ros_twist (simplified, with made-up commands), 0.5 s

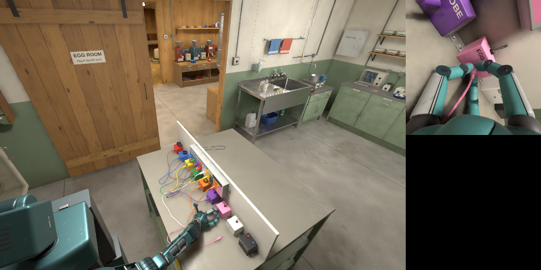R -107 659 888, -2 98 -21, 86 13 49, 6, tips 0 -8 150, 12 7 150, -10 6 150. Base. Camera 420 197 1943, -70 45 -56, 52 85 3

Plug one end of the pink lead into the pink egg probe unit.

twist: {linear: {x: 0.000, y: -0.023, z: -0.001}, angular: {x: 0.00, y: 0.00, z: 0.00}}
gripper: {position: 0.030}
thumb: {thumb_x: 0.000, thumb_y: -0.007, thumb_z: 0.007}
index: {index_x: 0.007, index_y: 0.004, index_z: 0.010}
middle: {middle_x: -0.007, middle_y: 0.006, middle_z: 0.012}
cmd_vel: {linear: {x: 0.000, y: 0.000}, angular: {z: 0.000}}
